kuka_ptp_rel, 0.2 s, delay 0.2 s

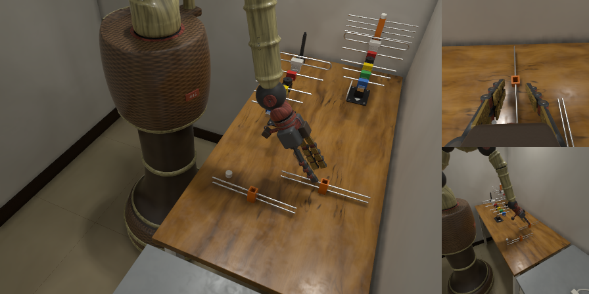R joints -1 31 53 80 -35 -22 15, 679 73 81, 54 22 -81, 39 -92 0, 50. Torso joints 371. Base. Camera 1010 -637 851, -53 51 -68, 69 72 0

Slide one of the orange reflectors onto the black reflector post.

PTP_REL {A1 -0.41, A2 3.03, A3 0.00, A4 -3.20, A5 1.24, A6 -0.26, A7 -0.95}
GRIP(41.1)
